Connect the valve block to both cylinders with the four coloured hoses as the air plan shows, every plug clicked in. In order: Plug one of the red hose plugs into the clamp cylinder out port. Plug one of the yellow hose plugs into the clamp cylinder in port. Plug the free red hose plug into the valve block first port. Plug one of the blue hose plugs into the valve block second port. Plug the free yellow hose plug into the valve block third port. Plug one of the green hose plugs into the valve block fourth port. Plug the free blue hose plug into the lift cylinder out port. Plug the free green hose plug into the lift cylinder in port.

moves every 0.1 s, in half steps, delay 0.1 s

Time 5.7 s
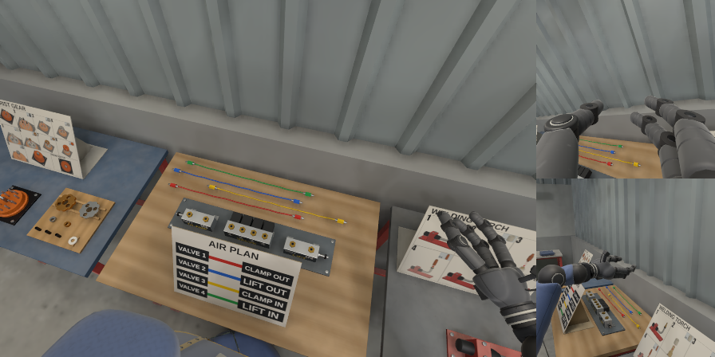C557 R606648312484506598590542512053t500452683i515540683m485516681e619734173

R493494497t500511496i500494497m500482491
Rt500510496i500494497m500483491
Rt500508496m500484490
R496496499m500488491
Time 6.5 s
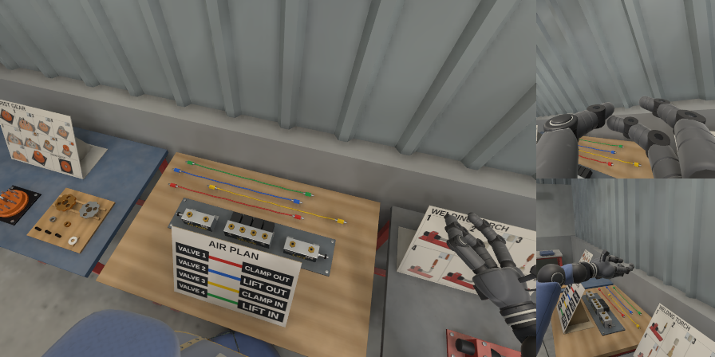C557 R605647312484506598590542512014t500470677i515531678m485483662e619733173

R432420516493492524500m500497494
R414410518489486542500m500497494
R402416519484482555500m500497494
R396432520479480560500m500497494
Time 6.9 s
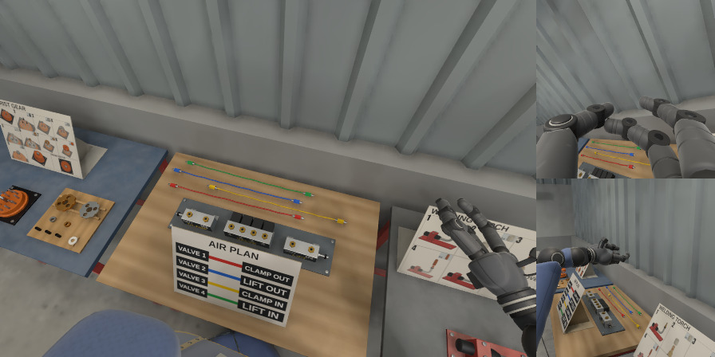C557 R592633316478508597581557514013t500469677i515531678m485479656e631715176

R394448523475480561500m500497494
R398464522473482560500m500497493
R404476520471484560500m500497493e519416495
R407482522467484559500m500498493
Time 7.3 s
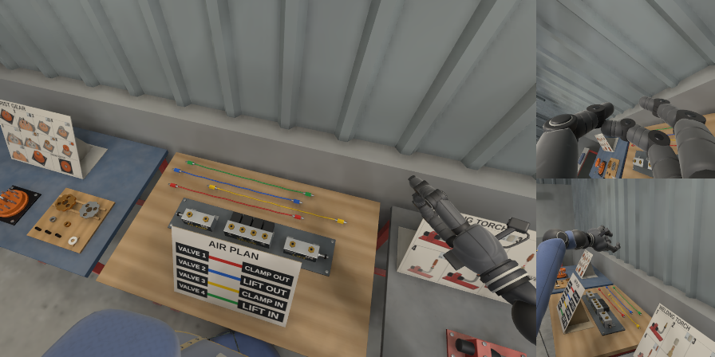C557 R571622321461512591547588508012t500469676i515531678m485477649e641689178

R408488521464486558500m500498493
R416494520463488552500m500498493
R424502520462490548500t500502500m500498494
R433508520463490544500t500503499m500499494
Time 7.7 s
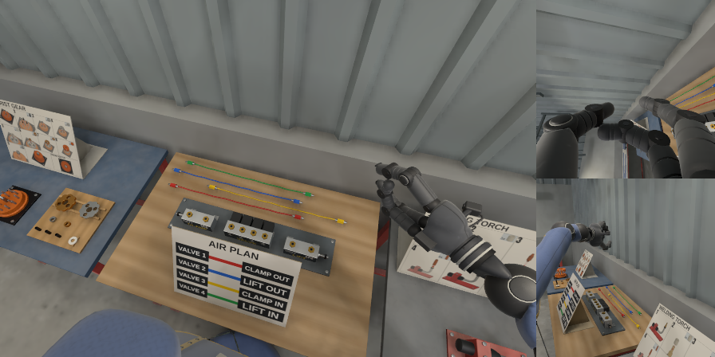C557 R552620325448517584508599486010t500470676i515531678m485475641e645661174

R437518519461492542500t500504498m500499494
R441528518459496543500t500504497m500500494
R445540519455498543500t500504497m500500494
R449550518449498545500t500504497m500500494
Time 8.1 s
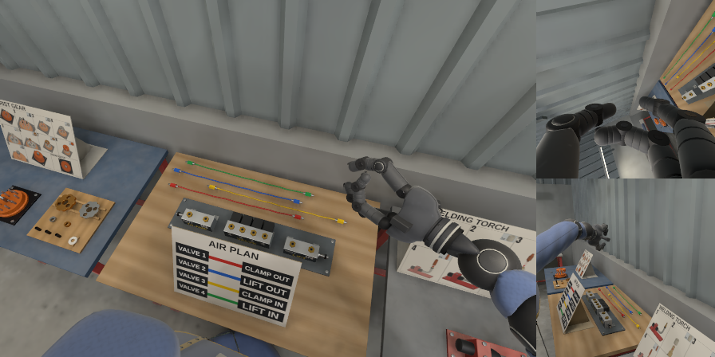C557 R538624329438523575480588457006t500474674i515531678m485474634e642631171

R459558518446500543500t500503497m500500494
R467566516444502540500t500503497m500500494
R474570512443506538500t500503497m500500494
R480572511443508536500m500501494
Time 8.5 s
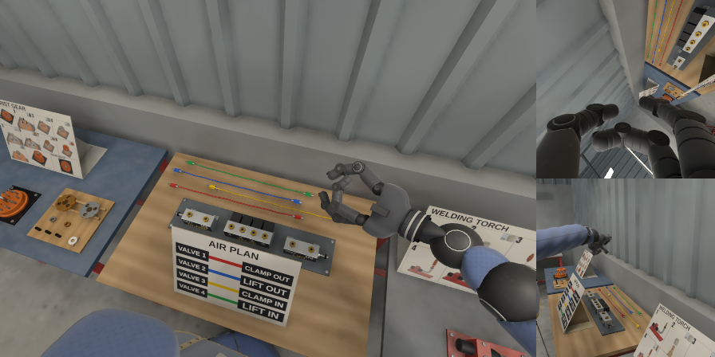C557 R530637333430530565457555428001t500478670i515531678m485474627e639611178

R484574510442510534500m500501494
R486578511441512530500
R484578512441514528500
R484580510440518526500
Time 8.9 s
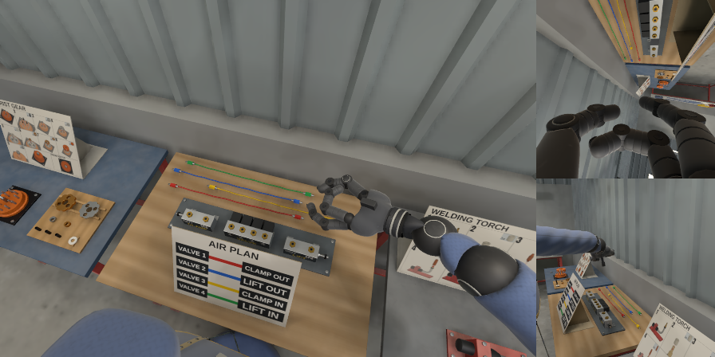C557 R526654335426538556443508418000t500480669i515531678m485475619e638602189

R483584508440520526500
R483586508440522524500
R483590508439524522500
R483592508441524520500
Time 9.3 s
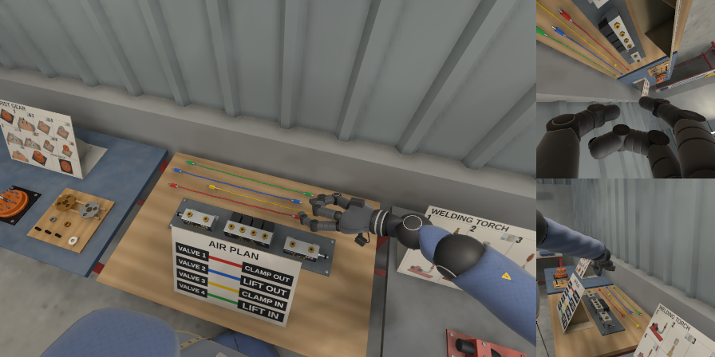C557 R523672337425546547435462434000t500480668i515531678m485475619e637596204

R481598506441526520500
R481604506441530520500
R479614505442532518500
R478620503446530515500
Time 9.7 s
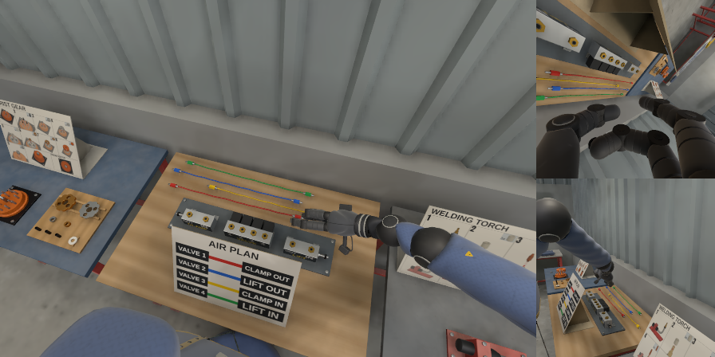C557 R520694339425553540435430471000t500480668i515531678m485475619e636594223

R476616503458526512500e490518605
R478608503471518509500e490526597
R482586500484510504500
R487560499
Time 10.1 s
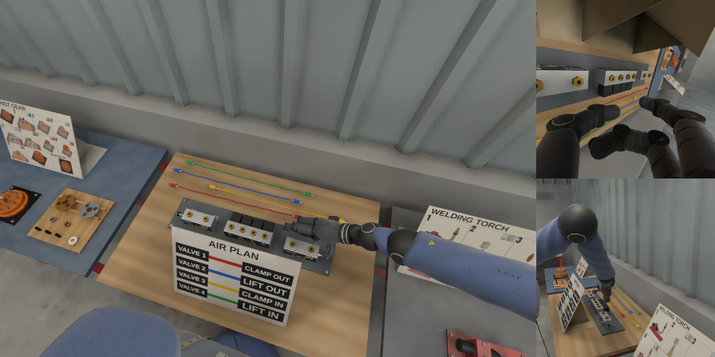C557 R516719340426558535440420507000t500480668i515531678m485475619e633598246

R492532500
R494516499
R496506499
hold
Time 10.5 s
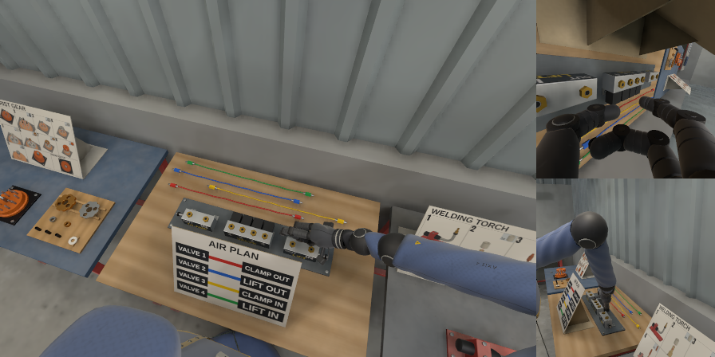C557 R514728341427558535441420510000t500480668i515531678m485475619e633603253

hold
R501498498
R519494492503504503500
R543488484506510509500e533530422
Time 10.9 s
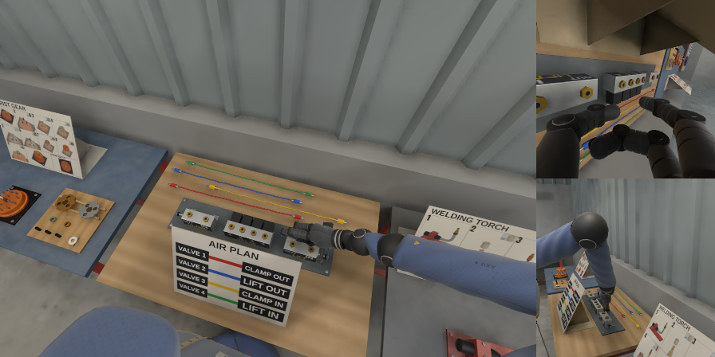C557 R514729341427559535441420510000t500480668i515531678m485475619e633603253

R574484473510520518500e541532386
R595480466516530525500e537530368
R602480462520536532500e533538369
R601480464521536536500e529550378
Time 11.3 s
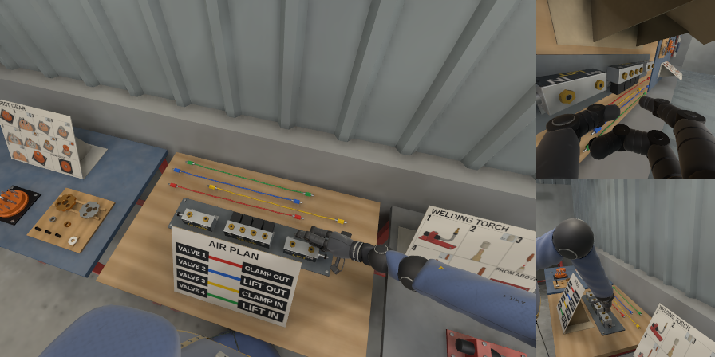C557 R529726336426547549452413512000t500480668i515531678m485475619e640608231

R593482468518530533500e525568377
R584484472517526527500e521582370
R566486476513518520500e513582380
R545490483509510512500
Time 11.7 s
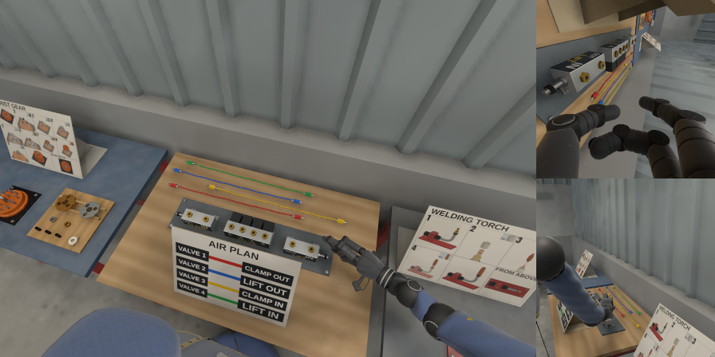C557 R550722330432523569476403508000t500480668i515531678m485475619e645620205

R521494493504504507500
R504496499
hold
hold
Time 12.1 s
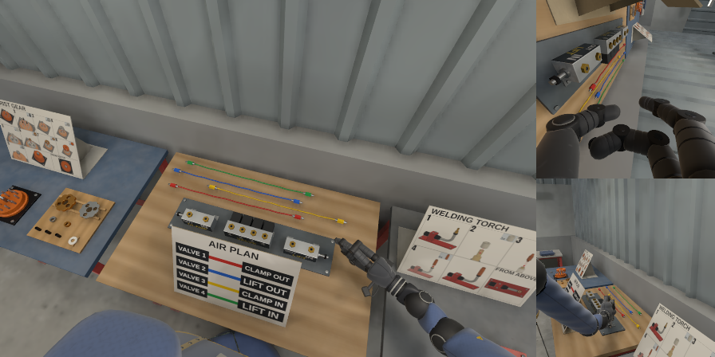C557 R556721328434516573482402505000t500480668i515531678m485475619e646626195

hold
hold
Re501514485
R498498500e502528465
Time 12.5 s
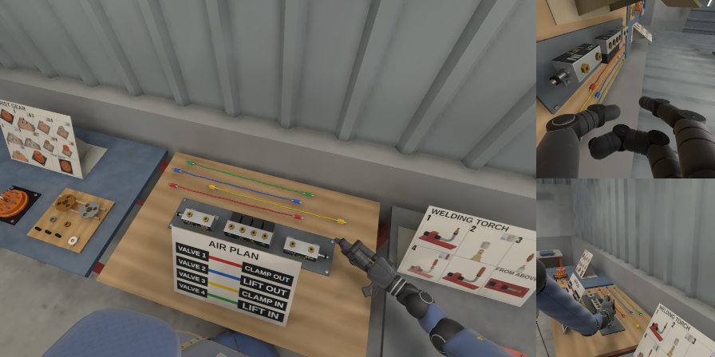C557 R556720327434516573482402505000t500480668i515531678m485475619e646626195

Re501540459
Re500542457
Re499542459
R498496499e497540462
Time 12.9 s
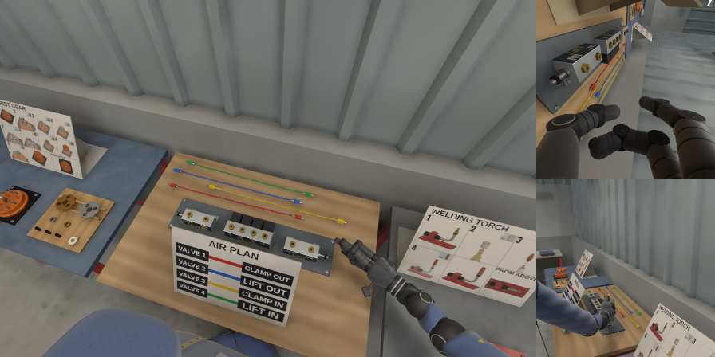C557 R557721328434516573482402505000t500480668i515531678m485475619e646633187

Re497536462
Re497532470
Re497530476
Re497524478
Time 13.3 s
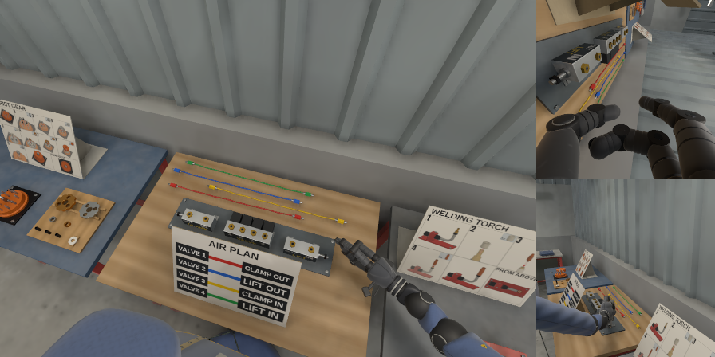C557 R557720328434516573482402505000t500480668i515531678m485475619e646642180

Re497520478
Re497520486
Re498516490
Re498510490
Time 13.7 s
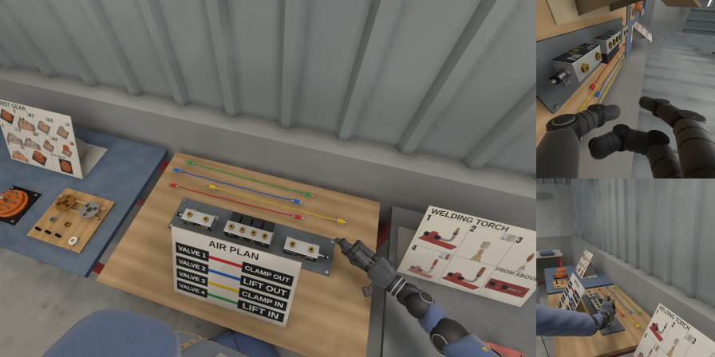C557 R557720328434516573482402505000t500480668i515531678m485475619e645647175

Re498508492
Re498506492
hold
hold
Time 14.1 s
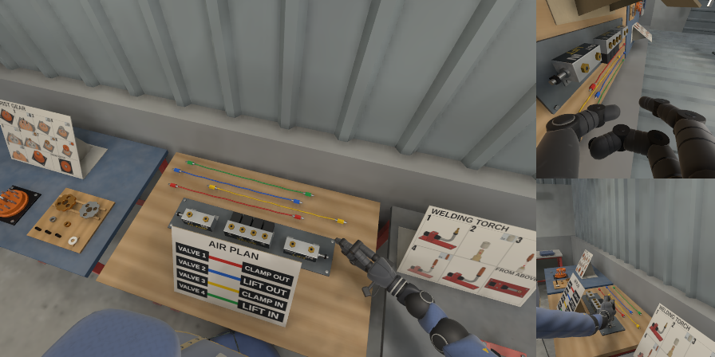C557 R556720328434516573482402505000t500480668i515531678m485475619e645650174

R498498499500502500500
hold
hold
hold
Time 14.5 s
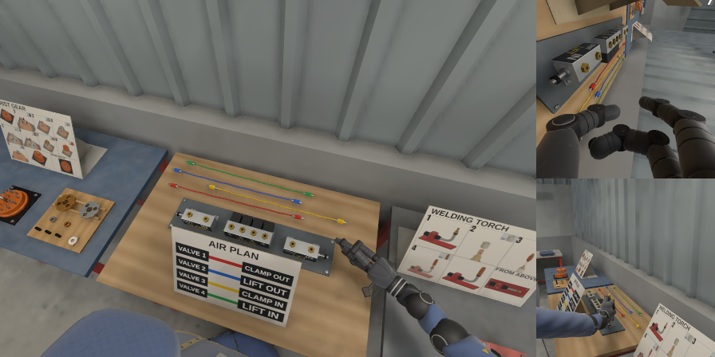C557 R557720328434516574482402506000t500480668i515531678m485475619e645650173

R498498500
hold
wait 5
R498498499
hold
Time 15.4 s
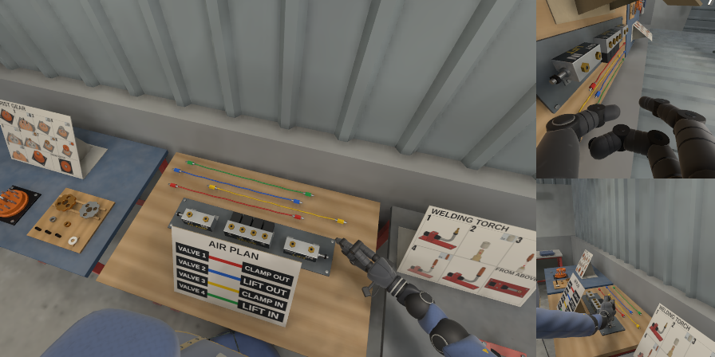C557 R557720328434516574482402506000t500480668i515531678m485475619e645650173

hold
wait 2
R472500511
R453504525
R462508542502504500500
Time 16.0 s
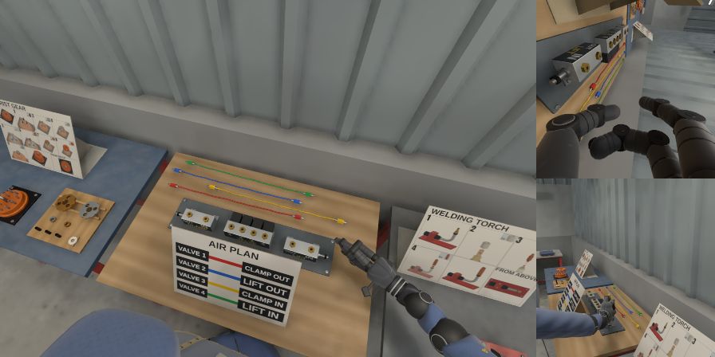C557 R555721329434516574482402506000t500480668i515531678m485475619e644654173

R488510552502506500500
R499512558502508501500
R500514560502508501500
R491514566500506502500
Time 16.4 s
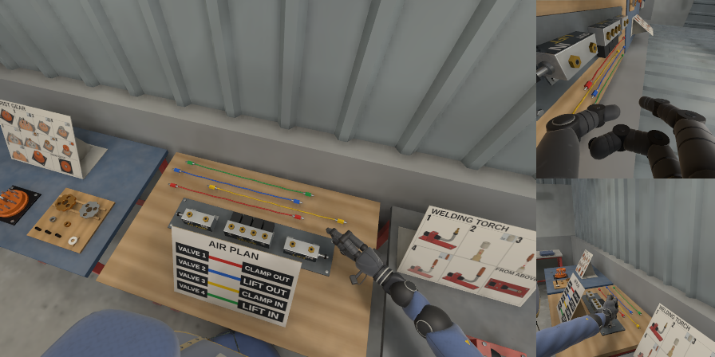C557 R551723339437514576484401504000t500480668i515531678m485475619e641685172

R483514578500504502500
R476514584500500502500
R463512587500496502500
R446510586500494502500
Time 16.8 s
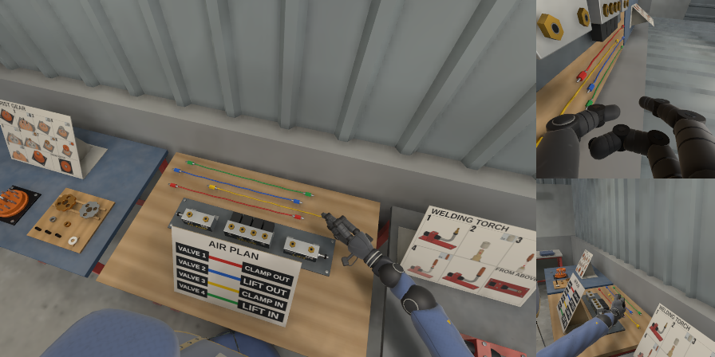C557 R548727355438512578486401504000t500480668i515531678m485475619e635711184

R430510588500490502500
R416510589500486500500e465572625
R405508586500484498500
R398506581499482496500
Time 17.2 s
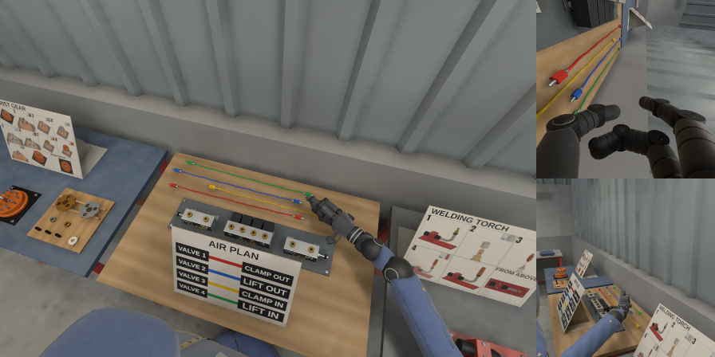C557 R534730374432510573488401502000t500480668i515531678m485475619e627731208

R394506574501480494500
R387504569503480493500
R384504564502478491500
R382504558502478489500
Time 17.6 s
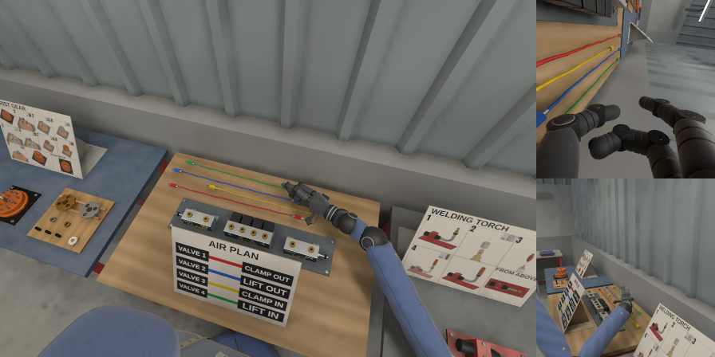C557 R511732391423511562485401498000t500480668i515531678m485475619e617741236

R379502553503476487500e456494627
R377504545503476487500e453486626
R374502540505476485500
R373502536506474482500
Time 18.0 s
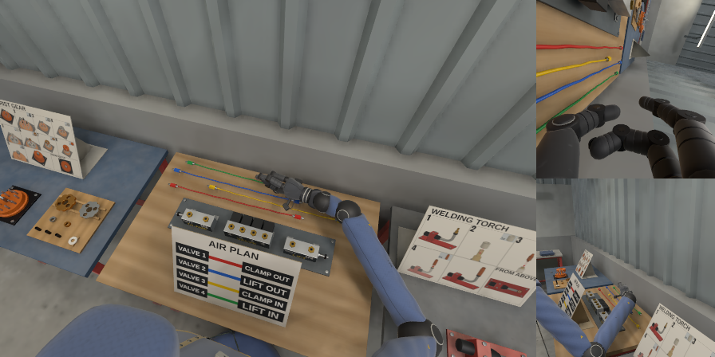C557 R486733403414516548478403492000t500480668i515531678m485475619e606741264

R371500530506474480500
R370500524507472478500
R368500516509470475500
R367500512510470471500
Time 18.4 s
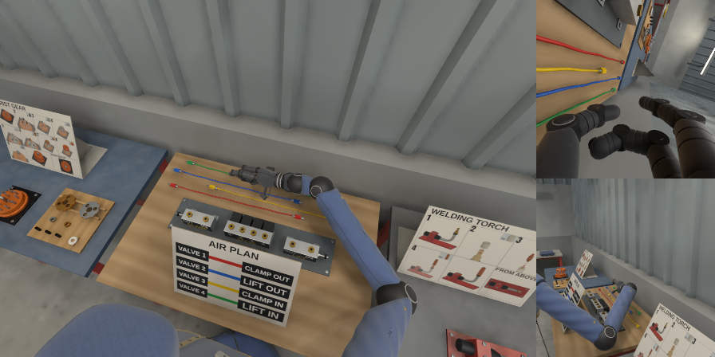C557 R458734409409525532468407482000t500480668i515531678m485475619e593735290

R366502507511470467500
R367500502514468464500e414402627
R369500500515466459500
R370502499518466455500
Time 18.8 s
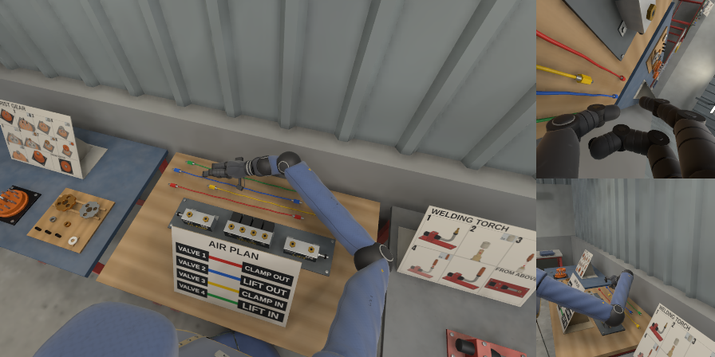C557 R430736410411543514455418465000t500480668i515531678m485475619e575719316

R377504500520468452500
R388506505522472452500
R400510511520474454500
R404520520516480461500
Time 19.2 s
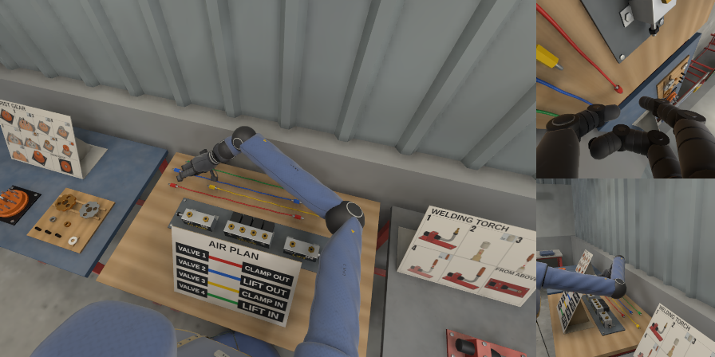C557 R404738411427568502443441442000t500480668i515531678m485475619e550694339

R410532529512488473500
R438540525509496486500
R470538513
R493524504
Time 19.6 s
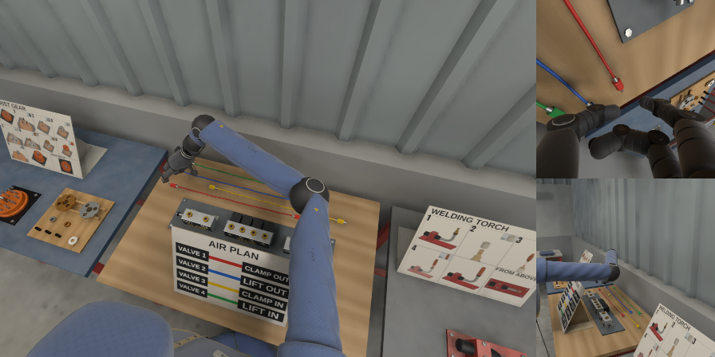C557 R387745416442581502440459431000t500480668i515531678m485475619e524680348

R500510498500500500500
R500502498500500500500
R498500499
hold
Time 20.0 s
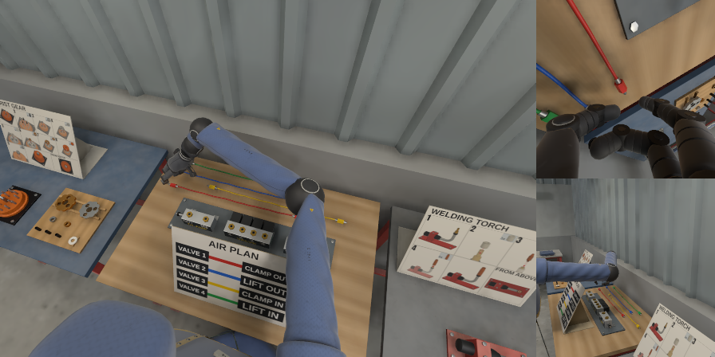C557 R386749416442582502440459431000t500480668i515531678m485475619e521682348

hold
R500498498
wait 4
R501498498
hold
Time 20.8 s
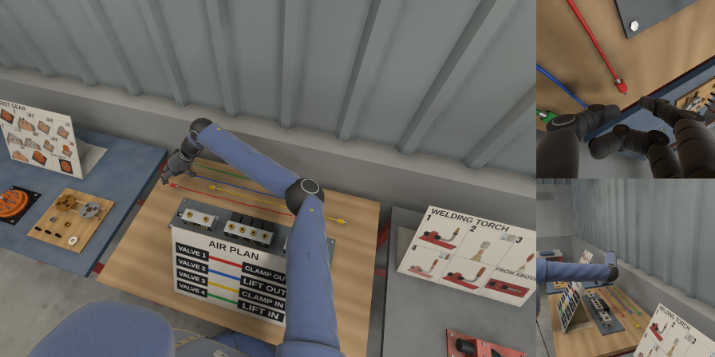C557 R385749416442582502440459431000t500480668i515531678m485475619e521682348

hold
hold
R499510494
R498522492
R500532492500502498500
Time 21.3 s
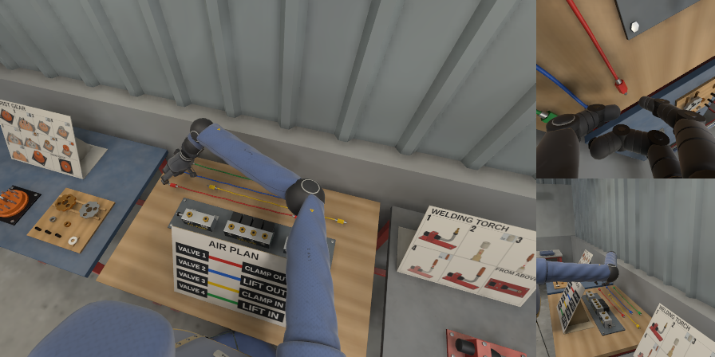C557 R386750416442582502440459431000t500480668i515531678m485475619e522682348

R501532494
R499534494500502500500
R499534494
R499526496
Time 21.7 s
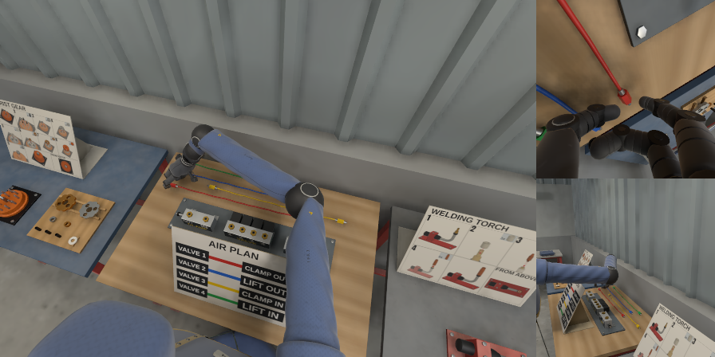C557 R386757415443582502439459432000t500480668i515531678m485475619e521687347

R500512498
R500504498
Rt500500499
R500500498t500499497
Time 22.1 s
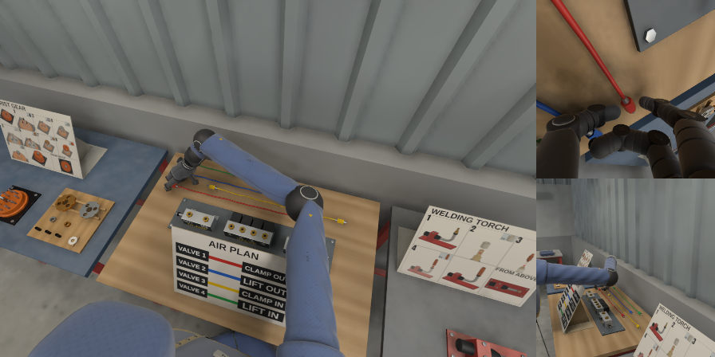C557 R386761415443582503439459432000t500481668i515531678m485475619e521689346

Rt500497498
Rt500501498i500490500
Rt500505501i500482495
Rt500514500i500482494
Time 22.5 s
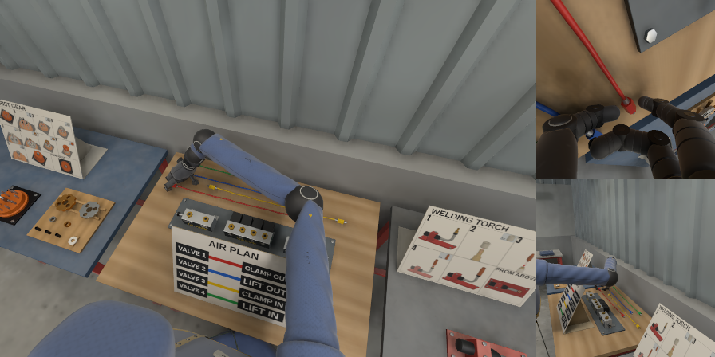C557 R386762415443582503439459432000t500481665i515527678m485475619e521689346

Rt500515499i500483494
Rt500516497i500485495
Rt500519492i500484494
Rt500521489
